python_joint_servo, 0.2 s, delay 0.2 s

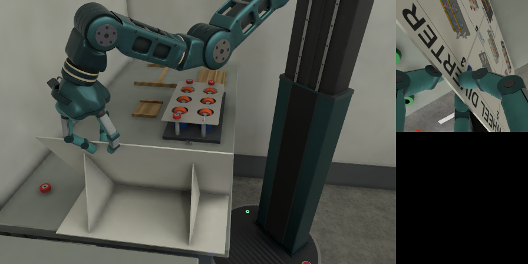R joints -5 54 62 -11 -88 -166, 652 26 257, -18 -2 -98, -96 21 18, 18, tips 0 -23 153, 4 2 148, -21 12 153. Torso joints 811. Base. Camera 796 574 632, -49 -68 -55, -82 58 1
arm.servo_j([-0.083, 0.946, 1.074, -0.191, -1.530, -2.906])
arm.gripper.move(0.018)
arm.move_thumb(0.000, -0.023, 0.153)
arm.move_index(0.004, 0.002, 0.148)
arm.move_middle(-0.021, 0.012, 0.153)
torso.move(0.811)
base.move(0.000, 0.000, 0.000)

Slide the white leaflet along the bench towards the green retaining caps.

arm.servo_j([-0.087, 0.942, 1.080, -0.203, -1.532, -2.908])
arm.gripper.move(0.022)
arm.move_thumb(0.000, -0.023, 0.152)
arm.move_index(0.011, 0.007, 0.148)
arm.move_middle(-0.019, 0.011, 0.152)
